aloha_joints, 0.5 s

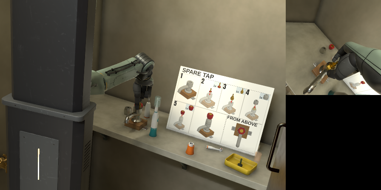R joints 29 -8 109 21 -71 -37, 478 -126 113, 0 -1 -100, 99 10 0, 23, tips 20 27 149, 20 86 150, 8 52 89, -13 48 80. Torso joints 828. Camera -1039 -495 758, 91 21 -36, 27 -96 11
[0.513, -0.148, 1.909, 0.375, -1.231, -0.650, 0.20, 0.020, 0.027, 0.149, 0.020, 0.086, 0.150, 0.008, 0.052, 0.089, -0.013, 0.048, 0.080, 0.828]

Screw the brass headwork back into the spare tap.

[0.585, -0.055, 1.817, 0.555, -1.428, -1.044, 0.20, 0.020, 0.027, 0.149, 0.020, 0.086, 0.150, 0.008, 0.053, 0.090, -0.013, 0.048, 0.080, 0.828]
